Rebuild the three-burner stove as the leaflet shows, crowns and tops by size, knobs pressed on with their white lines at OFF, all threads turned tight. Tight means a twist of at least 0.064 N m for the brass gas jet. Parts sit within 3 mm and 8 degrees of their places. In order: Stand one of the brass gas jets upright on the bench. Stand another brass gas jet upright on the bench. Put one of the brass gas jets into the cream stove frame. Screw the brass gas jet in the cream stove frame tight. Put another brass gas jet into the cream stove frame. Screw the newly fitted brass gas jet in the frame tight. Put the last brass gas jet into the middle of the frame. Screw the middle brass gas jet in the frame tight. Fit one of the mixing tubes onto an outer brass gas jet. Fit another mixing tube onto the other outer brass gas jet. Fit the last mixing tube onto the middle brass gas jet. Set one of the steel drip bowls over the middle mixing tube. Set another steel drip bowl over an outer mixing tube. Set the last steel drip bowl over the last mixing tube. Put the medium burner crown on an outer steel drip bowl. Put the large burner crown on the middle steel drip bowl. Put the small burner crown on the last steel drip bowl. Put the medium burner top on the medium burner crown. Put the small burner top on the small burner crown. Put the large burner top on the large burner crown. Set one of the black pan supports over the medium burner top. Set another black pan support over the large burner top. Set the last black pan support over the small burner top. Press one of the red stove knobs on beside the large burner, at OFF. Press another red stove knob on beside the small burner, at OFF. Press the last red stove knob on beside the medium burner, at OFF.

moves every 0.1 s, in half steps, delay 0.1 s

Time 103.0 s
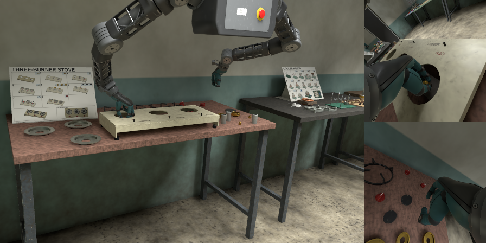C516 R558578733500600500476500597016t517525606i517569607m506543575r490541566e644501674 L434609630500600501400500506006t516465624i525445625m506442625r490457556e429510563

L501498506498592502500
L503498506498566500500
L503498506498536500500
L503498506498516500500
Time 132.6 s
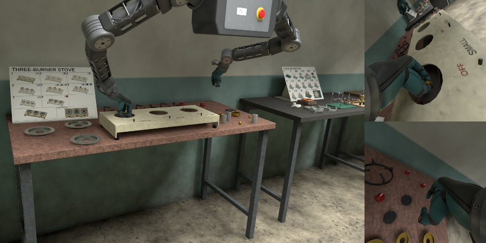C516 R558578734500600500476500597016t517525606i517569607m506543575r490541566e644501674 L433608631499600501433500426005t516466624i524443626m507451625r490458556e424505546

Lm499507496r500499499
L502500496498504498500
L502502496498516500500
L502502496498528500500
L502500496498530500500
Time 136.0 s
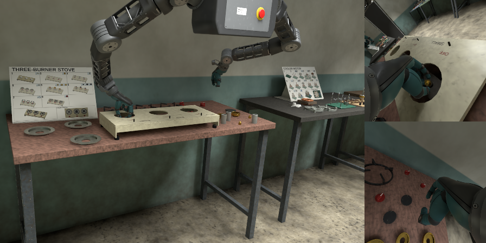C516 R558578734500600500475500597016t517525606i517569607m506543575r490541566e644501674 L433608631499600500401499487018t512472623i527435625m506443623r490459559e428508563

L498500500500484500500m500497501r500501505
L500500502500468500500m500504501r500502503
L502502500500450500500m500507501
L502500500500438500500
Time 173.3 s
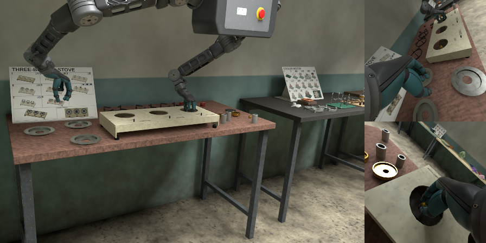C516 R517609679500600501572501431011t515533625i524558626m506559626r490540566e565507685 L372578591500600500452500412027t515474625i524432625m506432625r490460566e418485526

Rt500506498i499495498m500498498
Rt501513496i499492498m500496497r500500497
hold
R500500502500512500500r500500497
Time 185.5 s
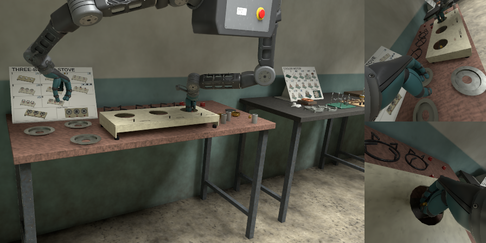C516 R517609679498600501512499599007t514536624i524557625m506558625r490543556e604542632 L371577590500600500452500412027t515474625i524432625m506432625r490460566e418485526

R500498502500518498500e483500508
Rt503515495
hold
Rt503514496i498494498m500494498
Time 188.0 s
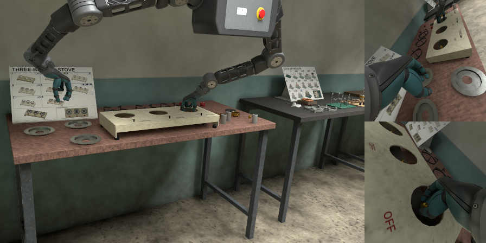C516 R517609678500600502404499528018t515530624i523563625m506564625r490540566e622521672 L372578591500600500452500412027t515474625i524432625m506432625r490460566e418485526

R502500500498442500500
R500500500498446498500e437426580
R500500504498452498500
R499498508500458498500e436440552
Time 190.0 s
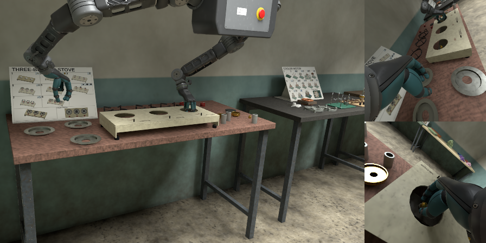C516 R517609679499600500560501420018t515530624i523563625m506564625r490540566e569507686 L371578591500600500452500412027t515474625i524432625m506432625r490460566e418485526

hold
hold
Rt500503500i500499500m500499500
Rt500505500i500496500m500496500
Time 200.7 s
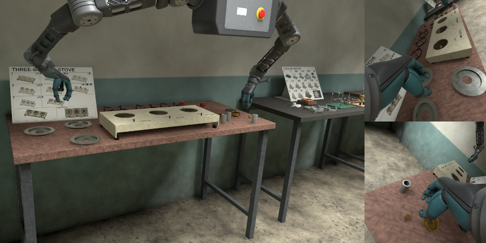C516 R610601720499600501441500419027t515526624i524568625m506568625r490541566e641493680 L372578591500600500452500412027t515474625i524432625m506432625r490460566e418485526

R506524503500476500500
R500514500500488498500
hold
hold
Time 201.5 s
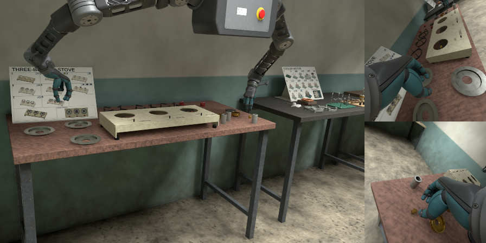C516 R613608722500600501456501410027t515526624i524568625m506568625r490541566e635499682 L372578591500600500452500412027t515474625i524432625m506432625r490460566e418485526

R509544507
R507540505
R502536502
R500522500502498498500
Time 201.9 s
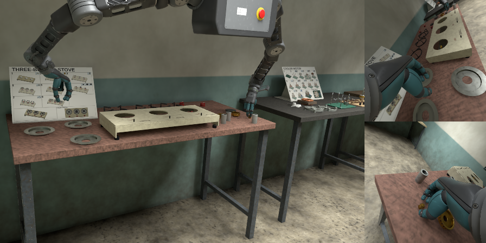C516 R615616723499600501456500410027t515526624i524568625m506568625r490541566e625508682 L372578591500600500452500412027t515474625i524432625m506432625r490460566e418485526

hold
hold
Rt500506500i500495500m500495500
hold
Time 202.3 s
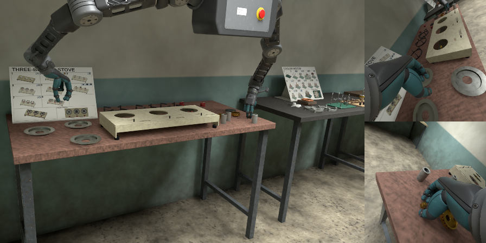C516 R615618723500600501457501410027t515526624i524567625m506568625r490541566e621510682 L372578591500600500452500412027t515474625i524432625m506432625r490460566e418485526

Rm500495500
Rt500505500i500495500m500495500
Rt500504500i500495500m500495500
Rt500504500i500495500m500495500
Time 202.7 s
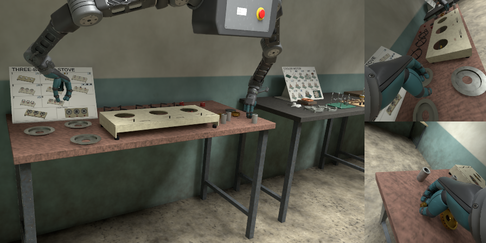C516 R615618723500600501457501410014t515533625i524561625m506561625r490541566e622510682 L372578591500600500452500412027t515474625i524432625m506432625r490460566e418485526

Rt500505500i500495500m500495500
Rt500502499i499499499m500499499
Rt501508497i499497499m500497498r500500499
Rt501514495i498495498m500494497r500500497
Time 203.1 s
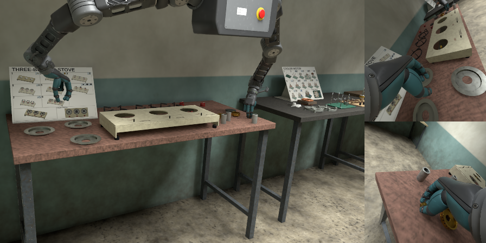C516 R615618723500600501457501410010t515534625i524558625m506559626r490541566e622510682 L372578591500600500452500412027t515474625i524432625m506432625r490460566e418485526

R500498500t502518493i498492497m500492496
R500476500t501516495r500500497
R500448500i498491497m500491496r500500497
R504422502
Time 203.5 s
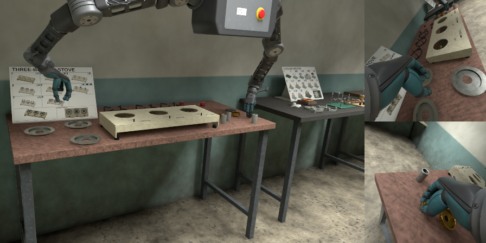C516 R615615723500600502457502410007t515537624i524558625m506558625r490541562e624509682 L371577591500600500452500412027t515474625i524432625m506432625r490460566e418485526

R502412498r500500497e573424502
R500408498r500500497
R500406498
R500406498r500501497
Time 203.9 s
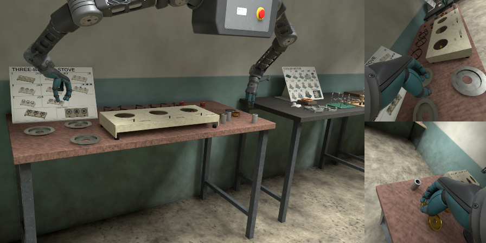C516 R615596723501600502457502410007t515536624i524558625m507558625r490541558e642490682 L372578591500600500452500412027t515474625i524432625m506432625r490460566e418485526

R500410498
R500420500
R500436500r500501499
R500462500
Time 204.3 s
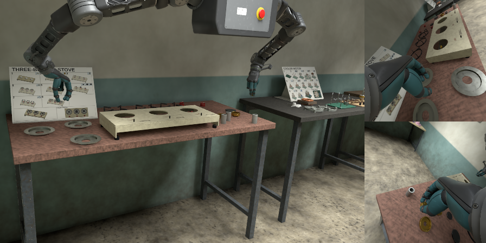C516 R615581723501600502457502410007t515536624i524558625m507558625r490542556e647481680 L372578591500600500452500412027t515474625i524432625m506432625r490460566e418485526

hold
hold
hold
hold
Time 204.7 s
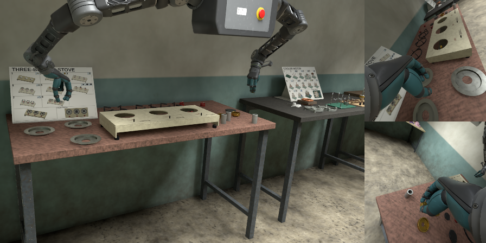C516 R615578723500600502457502410007t515536624i524558625m507558625r490543556e649478680 L372578591500600500452500412027t515474625i524432625m506432625r490460566e418485526

hold
B498501506
B494501517
B489501531
B485502543
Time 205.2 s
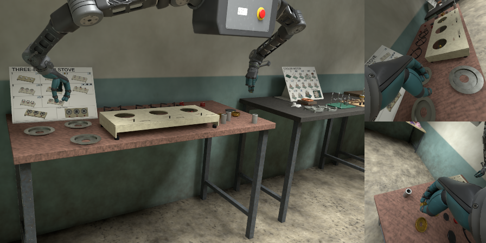C516 R611578723500600502460501409007t515536624i524558625m507558625r490543556e647478681 L372577585500600500455500411027t515474625i524432625m506432625r490460566e420485523

B481503554
B478504564
B475506572
B473508579
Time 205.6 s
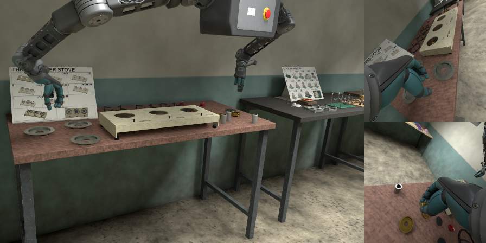C516 R592578724500600502474501403007t515536624i524558625m507558625r490543556e635478687 L377578550500600500469500405027t515474625i524432625m506432625r490460566e432485499

B471509583
B471511584
B472513583
B474514581
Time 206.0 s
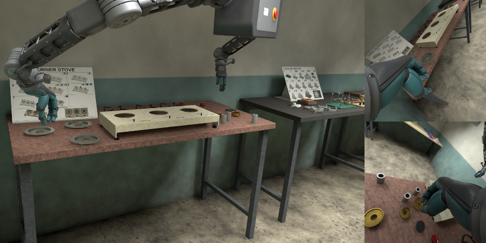C516 R562578718500600501497501400007t515536624i524558625m507558625r490543556e613478693 L392578500500600500492500400027t515474625i524432625m506432625r490460566e457485464

B477515577
B480515570
B483513562
B486511551
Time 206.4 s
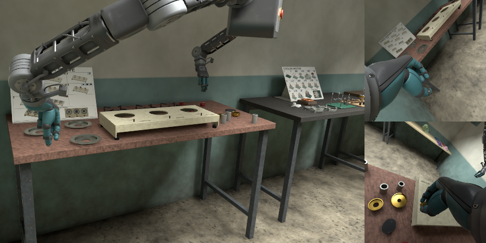C516 R534578706499600501518501402007t515536624i524558625m507558625r490543556e589478691 L413577456500600500513500401027t515474625i524432625m506432625r490460566e486485434

B490509540
B494507527
B497504514
hold
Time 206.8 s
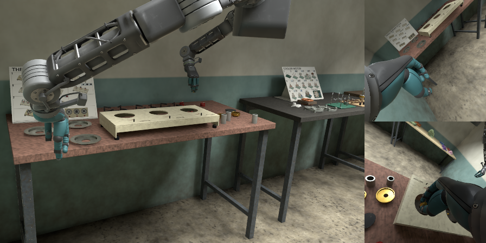C516 R521578697499600501528501404007t515536624i524558625m507558625r490543556e575478688 L426577437500600500523500403027t515474625i524432625m506432625r490460566e504485421

hold
hold
hold
hold
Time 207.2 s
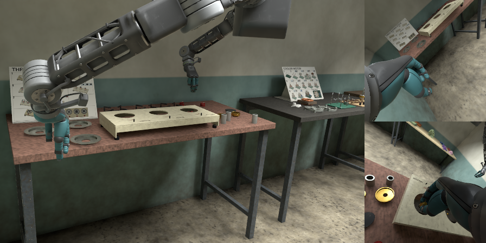C516 R521578697499600501528502404007t515536624i524558625m507558625r490543556e574478688 L426577437500600500523500403027t515474625i524432625m506432625r490460566e504485420

hold
hold
R482508484500492500500
R462516464500484500500
R437524443500474500500
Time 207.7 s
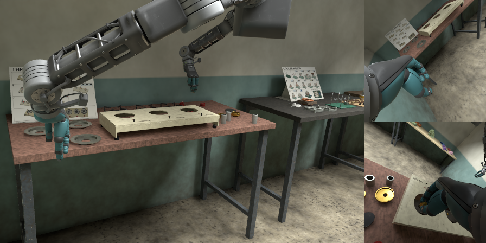C516 R520578697499600502529502404007t515536624i524558625m507558625r490543556e574479688 L427578437500600500523500403027t515474625i524432625m506432625r490460566e504485420

R426526434500470500500
R421530429500466500500
R421532429500466500500
R421532429502466500500
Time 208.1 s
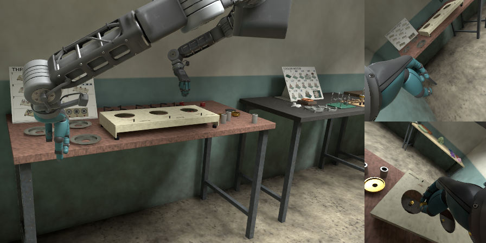C516 R506583684499600501548501412007t515536624i524558625m507558625r490543556e564489685 L426578437500600500523500403027t515474625i523432625m506432625r490460566e504485420

R419530429502468500500
R419530429500466500500
R421532429500466498500e407538446
R423534429500466498500t500515495m499495498r500501500e404532439
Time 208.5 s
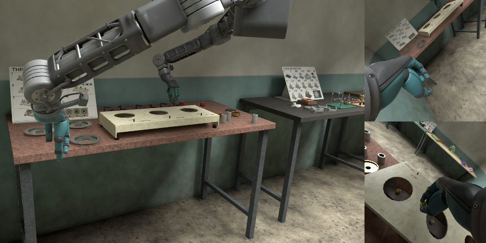C516 R490590670499600501567501425006t515537624i524559626m506556625r490543556e548500677 L426578437500600500523500403027t515474625i524432625m506432625r490460566e504485420

R426534432502468500500
R446540452500470500500
R471544473500476500500
R491532491500486500500
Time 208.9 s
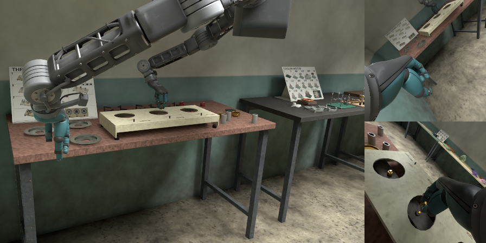C516 R476597657500600501582500442006t514537624i524559626m505557625r490543556e530506664 L426577437500600500523500403027t515474625i523432625m506432625r490460566e504485420

hold
hold
R498498502502500502500
hold
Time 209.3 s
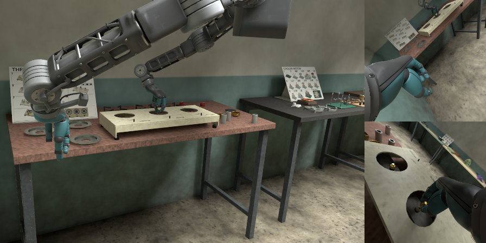C516 R475601656500600501585500448006t514537624i524559626m505557625r490543556e527508659 L426578437500600500523500403027t515474625i524432625m506432625r490460566e504485420

R500500500
hold
R500508500
R500522498498500500500
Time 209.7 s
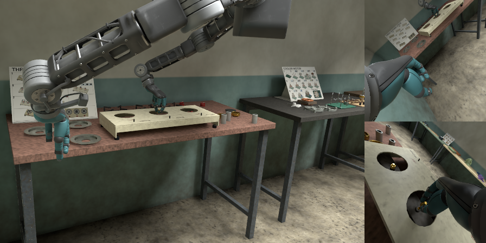C516 R475601656499600501585501448006t514537624i524559626m505557625r490543556e527507660 L426578437500600500523500403027t515474625i524432625m506432625r490460566e504485420

R500530496
R500526498t502514495i498490496
R500518500
R500514502
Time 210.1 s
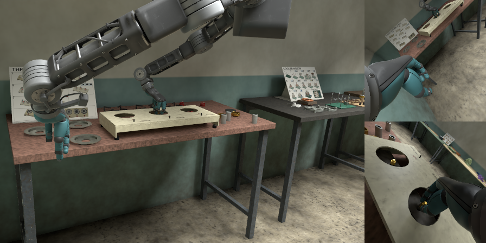C516 R475606655499600500585501448005t514537624i524558625m505557625r490543556e525510655 L426578437500600500523500403027t515474625i524432625m506432625r490460566e504485420

R500512500
hold
hold
hold
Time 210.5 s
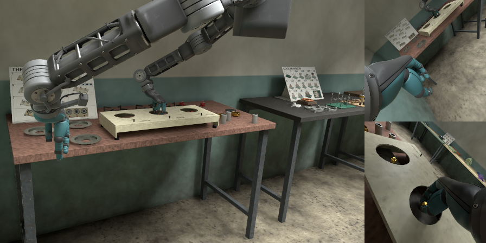C516 R475608655499600500585501448006t514537624i524558625m505557625r490543556e524510654 L426577437500600500523500403027t515474625i524432625m506432625r490460566e504485420

R502500502500516500500
R502502500500536500500
R502502500500566500500
R502502500500590500500t503513495m500496498
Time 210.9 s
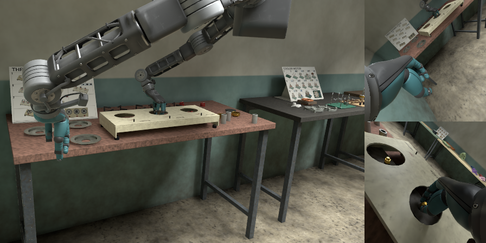C516 R475608655500600500576501435006t514537624i524558625m505556625r490543556e525511655 L426578437500600500523500403027t515474625i524432625m506432625r490460566e504485420

R502502500500606500500e575504552
R502502498500610500500
R500502498500610500500
R500502498498612502500
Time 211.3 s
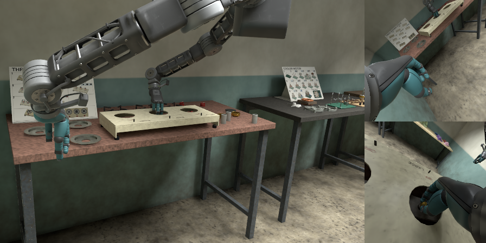C516 R475608656500600501515501401006t514536624i524558625m505556624r490543556e538512664 L426578437500600500523500403027t515474625i524432625m506432625r490460566e504485420

R500502498498612502500m501498500e600486547
R500500498498608502500
R500500498498596500500
R500502498500584500500e545470527
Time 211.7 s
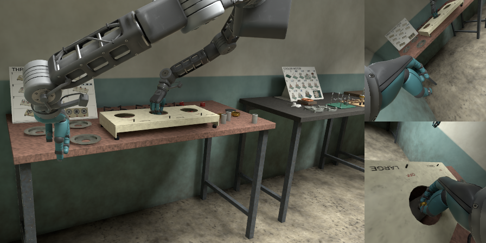C516 R475608656500600501444501417006t515536624i524558625m506556625r490543556e557509673 L427578437500600500523500403027t515474625i524432625m506432625r490460566e504485420

R498502498500574500500
R500502498500562502500
R500502498500550502500
R498502498500542500500
